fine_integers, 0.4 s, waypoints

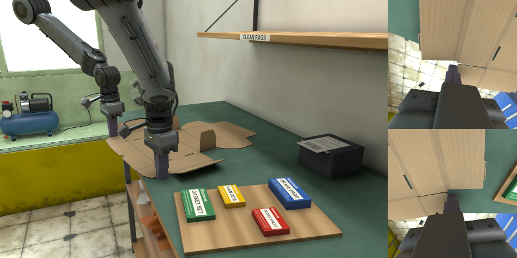R 153 -204 13, 0 -1 -100, -1 -100 1, 0. L 158 179 12, 0 1 -100, -1 -100 -1, 0. Base. Camera -169 -836 378, 53 79 -32, 83 -56 -1
15284,-20380,1268,31303,-174,-30,0,15752,17850,1229,-31316,162,15,0,0,0,0

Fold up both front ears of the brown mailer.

15348,-19215,3668,31557,-104,-16,0,15687,16686,3629,-31399,193,10,0,-21,37,0
